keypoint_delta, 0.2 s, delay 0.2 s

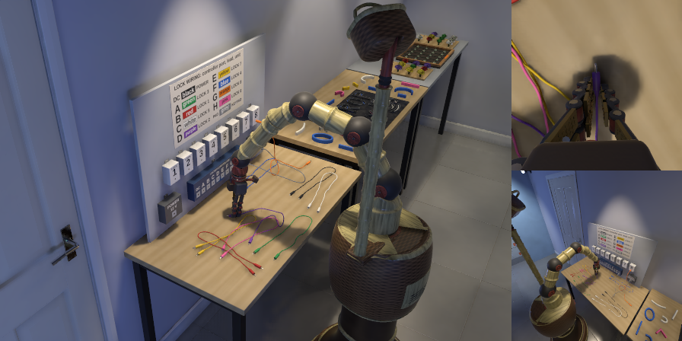R -79 1432 1898, -10 99 -5, -40 0 92, 11. Base. Camera 1453, 1 54 84, 100 -1 0

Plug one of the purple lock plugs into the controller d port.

R506465503495499510505499492 B500500500
